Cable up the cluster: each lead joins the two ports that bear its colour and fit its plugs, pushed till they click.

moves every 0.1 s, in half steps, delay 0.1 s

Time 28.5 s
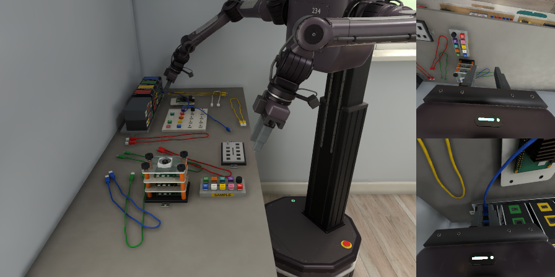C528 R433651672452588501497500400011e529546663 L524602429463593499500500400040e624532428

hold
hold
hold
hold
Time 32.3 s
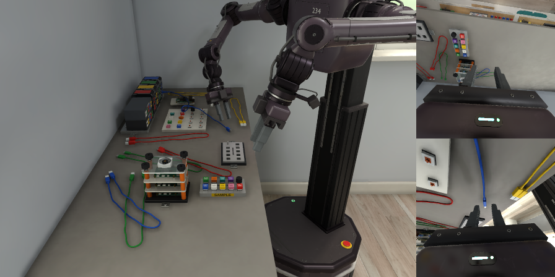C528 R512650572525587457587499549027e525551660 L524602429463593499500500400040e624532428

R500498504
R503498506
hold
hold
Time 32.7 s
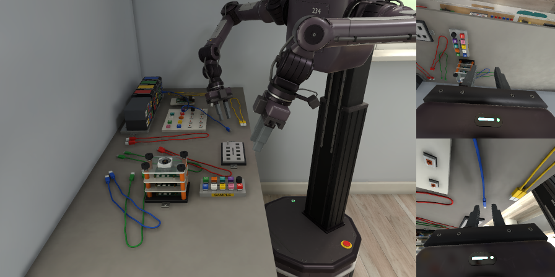C528 R512649573525587456587499548027e526551661 L524602429463593499500500400040e624532428

R502500500500500502494
R503506492509502505500e487504489
R508512483517504510500
R509520475521504512500
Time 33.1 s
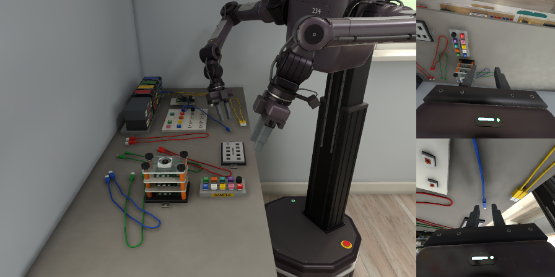C528 R513651571521590462588500547021e524552658 L524602429463593499500500400040e624532428

R511528473521504512500
R510530479515502508500
R509528487507502505479
R506518495
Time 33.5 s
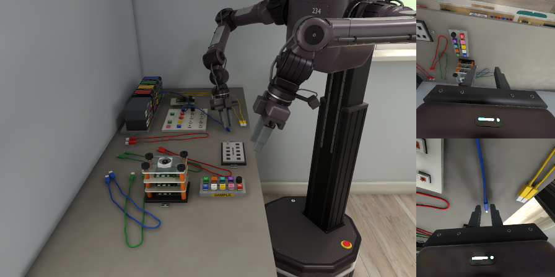C528 R515657566514595472589500545009e518558652 L524602429463593500500500400040e624532428

hold
hold
R502504502502500498500
R502504500505500491500
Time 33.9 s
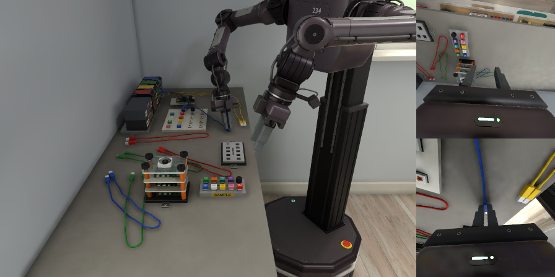C528 R515657566514595472589500545007e518558651 L525602429463593499500500400040e624532428

R502504500510500481500
R500506500515500470500
R500504500520500462500
R500504500523500455500e453522415
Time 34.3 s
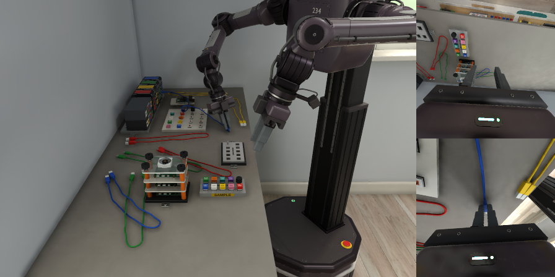C528 R514657566534592483587476544007e512562642 L525602429463593499500500400040e624532428

R500502500523500453500e449510399
R500500500523500455500e454500392
R500498500522500459500e462494389
R500496500515500470500
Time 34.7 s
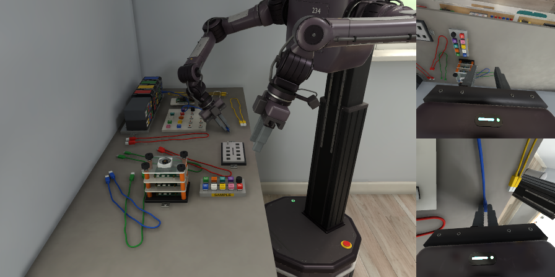C528 R514657566562579496574444538007e504563625 L524602429463593499500500400040e624532428

R498494500510500481512e487496433
hold
R500496502502500498500
hold
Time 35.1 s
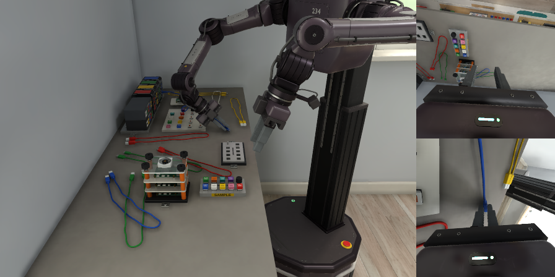C528 R513656565571570501566433533019e500562612 L525602429463593500500500400040e625532428

hold
R502500500
R500498500
R494484501498500502500e496482498
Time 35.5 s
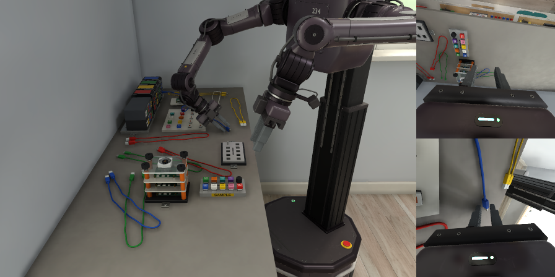C528 R513656565571570501566433533019e500562611 L524602429463593500500500400040e625532428

R486472503495502507507e494464517
R489476511482504520500e504452570
R498488516470506535500e523458618
R504492518460508543500e550476641
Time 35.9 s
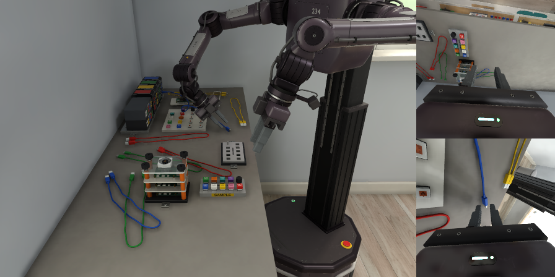C528 R511653566563578493573444538023e500556619 L524602429463593500500500400040e625532428

R502494518457508547500
R502496518461506545500
R502496514464504538500
R501496508473502529500
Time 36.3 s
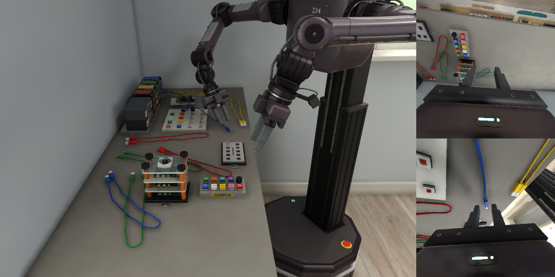C528 R511651571531587462588489545026e518549653 L525602430463593499500500400040e625532428

R501496506482502518500
R500498504491502509500
R502500502
hold
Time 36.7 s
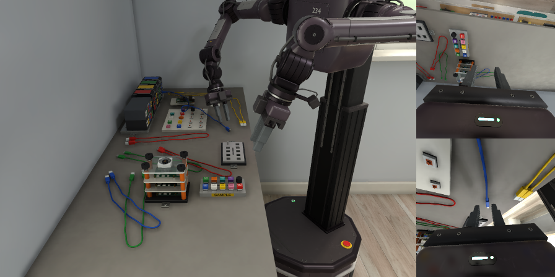C528 R511651571522586455589500545026e523548658 L524602429463593499500500400040e624532428

hold
hold
hold
R504500500
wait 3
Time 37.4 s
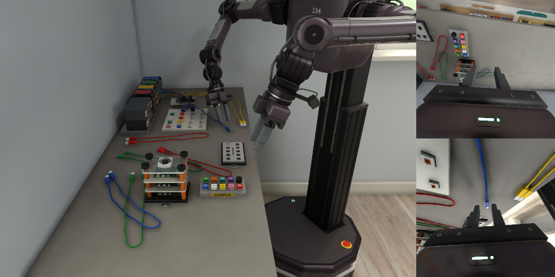C528 R512651571522586455589500545026e523548658 L524602429463593499500500400040e624532428

R502480504498496502500 L502504520500504500474
R501458506497494506500 L501510542500510500500
R499432512493492513500 L499518568500518500500
R500414516488486519500 L498524589500524500500
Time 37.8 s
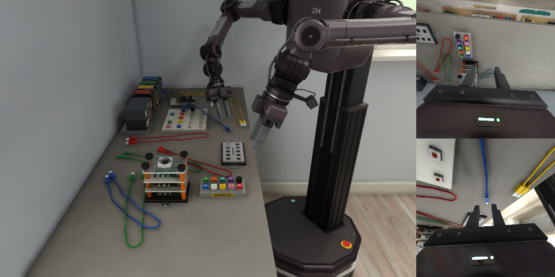C528 R511642572520586453587506548026e528545663 L524605438463593502493500400036e623533427

R497412528479476528500 L497526601500526500500
R494420541470468537500 L497528605500526500500
R491442547464464540500e601476541 L498530609500528498500e454502503
R491466547460462539500 L498530607500528498500e448496506
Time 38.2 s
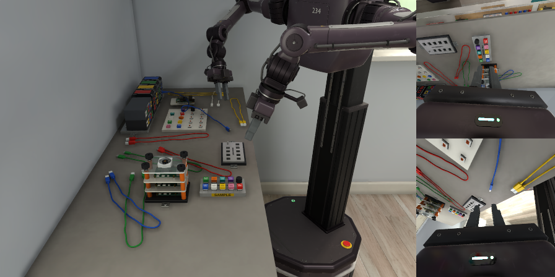C528 R510626580510579440569538561026e549538673 L523611461465593509472499404014e616534428

R489486545459464535500 L495530605500526500500
R493496543463468530500 L495532605500526500500
R495500533470476523500 L497532605500528500500
R498500520479484514500 L497530605502528500500
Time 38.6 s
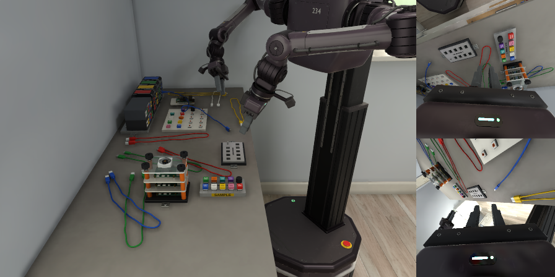C528 R508624588510564423544566561026e557536675 L522618482468593515456499410014e606535430

R501500510491492507500 L499528605502528498500e425508528
R502498502 L499528605500528498500e421508535
R504498500500500500500 L497528605500526500500e422512541
L499530605500526500500
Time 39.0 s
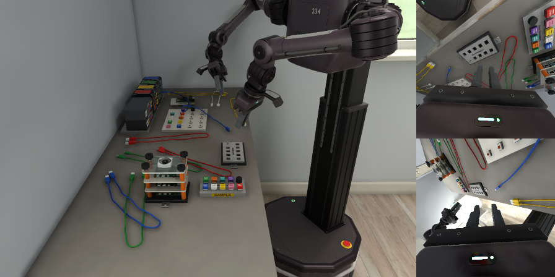C528 R508624590511559420538572558026e557536675 L521624505473594522437500422014e589538436

L499530605500528500500
L497530605500528500500
L497530603500526500500
L497530603500524500500e435518571
